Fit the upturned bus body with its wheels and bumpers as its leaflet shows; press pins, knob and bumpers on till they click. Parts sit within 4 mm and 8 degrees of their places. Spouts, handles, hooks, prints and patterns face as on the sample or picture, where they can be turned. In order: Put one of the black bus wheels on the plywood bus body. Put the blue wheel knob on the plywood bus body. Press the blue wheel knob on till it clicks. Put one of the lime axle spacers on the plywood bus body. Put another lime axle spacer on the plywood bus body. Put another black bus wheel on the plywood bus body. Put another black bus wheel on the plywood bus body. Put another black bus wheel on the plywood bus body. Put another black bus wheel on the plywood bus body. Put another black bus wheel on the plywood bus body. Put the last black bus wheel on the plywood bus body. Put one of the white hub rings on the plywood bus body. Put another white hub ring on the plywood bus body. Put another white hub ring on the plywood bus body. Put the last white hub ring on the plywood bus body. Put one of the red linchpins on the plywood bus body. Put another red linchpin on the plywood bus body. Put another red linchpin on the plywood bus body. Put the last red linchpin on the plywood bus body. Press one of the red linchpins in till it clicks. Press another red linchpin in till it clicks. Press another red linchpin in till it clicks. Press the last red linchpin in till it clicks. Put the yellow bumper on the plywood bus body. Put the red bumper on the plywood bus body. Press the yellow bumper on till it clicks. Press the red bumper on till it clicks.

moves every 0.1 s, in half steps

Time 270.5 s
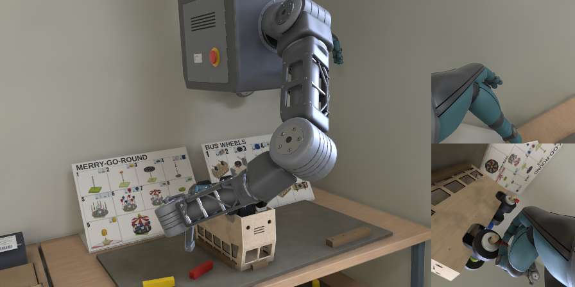C511 R502588540587503549451499587000t518536606i519556607m507545563r489543556e541541458 L602504660500600500411500455096t515512623i521394624m504394625r487393622e526519684

R502494499
R500494500
hold
hold
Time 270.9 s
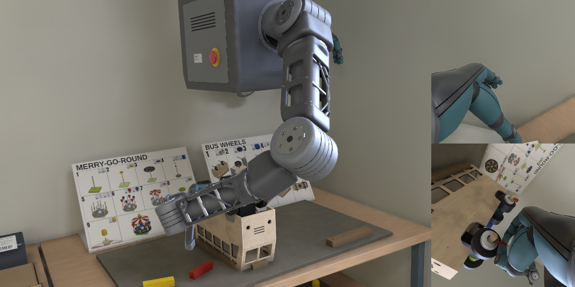C511 R502587540587503549451500587000t520536606i519555607m507545563r489543556e541540457 L602504660500600500411500455096t515512623i521394624m504394625r487393622e526519684

R500500500
hold
R500496500
R502490500
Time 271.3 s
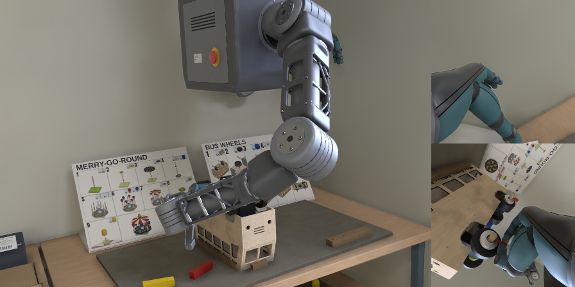C511 R502587540587503549451500587000t520536606i519555607m507545563r489543556e541540457 L602504660500600500411500455096t515512623i521394624m504394625r487393622e526519684

R501488502
R503490503
R502494500t501520489i506479480
hold
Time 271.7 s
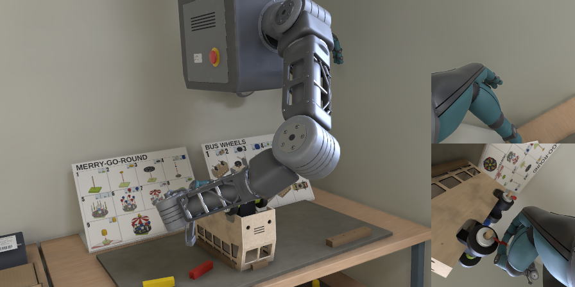C511 R503585540587503549451500587000t520536606i519555607m507545563r489543556e542539456 L602504660500600500411500455096t515512623i521394624m504394625r487393622e526519684

hold
hold
R501500504488500499500e503498497
R504502507478500497500
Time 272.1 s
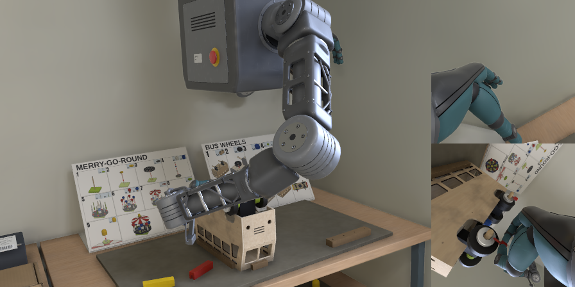C511 R503585540587505549451504587000t520536606i519555607m507545563r489543556e542539456 L602504660500600500411500455096t515512623i521394624m504394625r487393622e526519684

R504502507482500498500
R505502503492500498500
hold
hold
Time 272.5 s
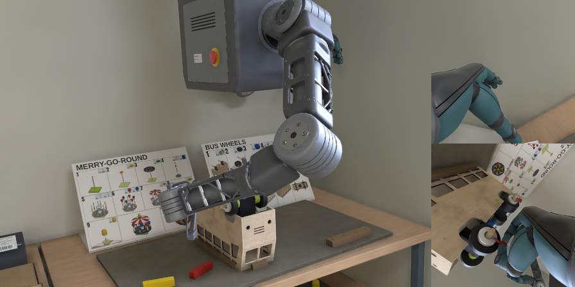C511 R503585541587507548451510587000t520536606i519555607m507545563r489543556e542538455 L602504660500600500411500455096t515512623i521394624m504394625r487393622e526519684

R497498497
R493496496
R493498496
hold
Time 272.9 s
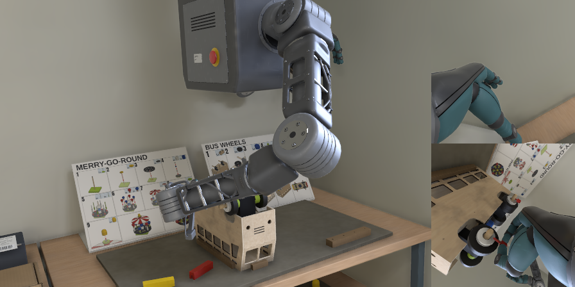C511 R502585540587507548451510587000t520536606i519555607m507545563r489543556e542538455 L602504660500600500411500455096t515512623i521394624m504394625r487393622e526519684

R498500500
hold
hold
R500502500510500494500
R500504500517500490500
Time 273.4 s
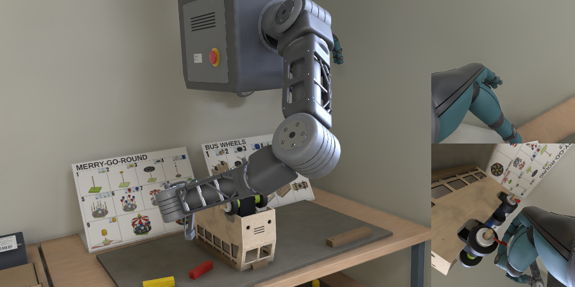C511 R502585540587505548452509587000t520536606i519555607m507545563r489543556e542539455 L602504660500600500411500455096t515512623i521394624m504394625r487393622e526519684

R500508500515500491500
R500508500
R500506500
R500506500
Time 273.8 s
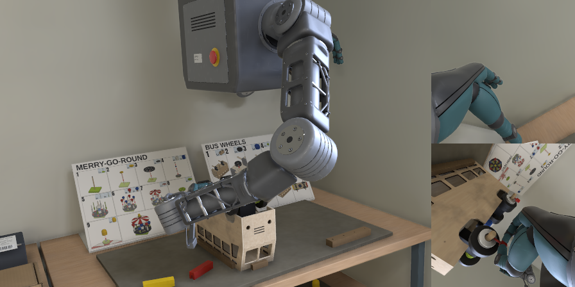C511 R502586540588498548452505587000t520536606i519555607m507545563r489543556e541541458 L602504660500600500411500455096t515512623i521394624m504394625r487393622e526519684

hold
hold
hold
R502496500t501520490i506478480
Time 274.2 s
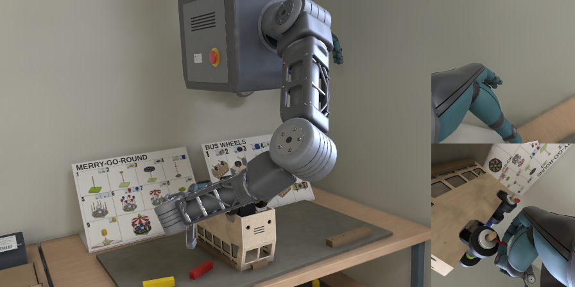C511 R502586540588498548452505588000t519536606i519555607m507545563r489543556e541541458 L602504660500600500411500455096t515512623i521394624m504394625r487393622e526519684

R502490500
R502490500
hold
hold
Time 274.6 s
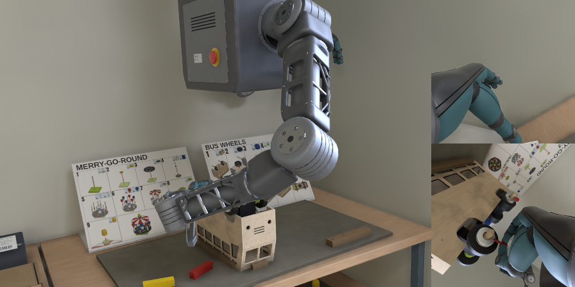C511 R502585540588498548452505587000t518536606i519555607m507545563r489543556e541540457 L602504660500600500411500455096t515512623i521394624m504394625r487393622e526519684

hold
R499500498495500511500
R499502498488500522500
R500504498491500520500
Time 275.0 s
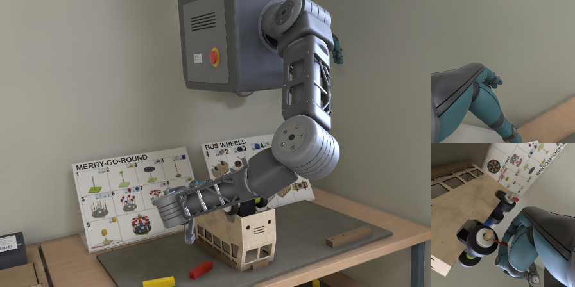C511 R502585540587506548451505587000t518536606i519555607m507545563r489543556e542539455 L602504660500600500411500455096t515512623i521394624m504394625r487393622e526519684

R502508500
R501508502
R500506500
hold
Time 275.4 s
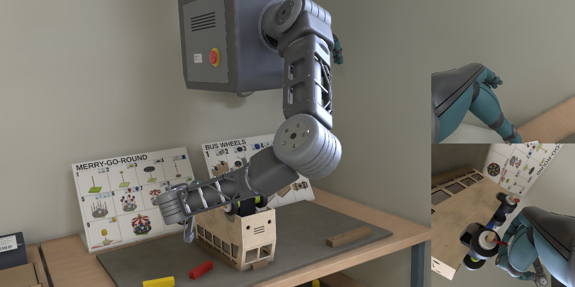C511 R502587540587511548451504587000t518536606i519555607m507545563r489543556e542539455 L602504660500600500411500455096t515512623i521394624m504394625r487393622e526519684

R500502500
hold
hold
R500502500
R500506500
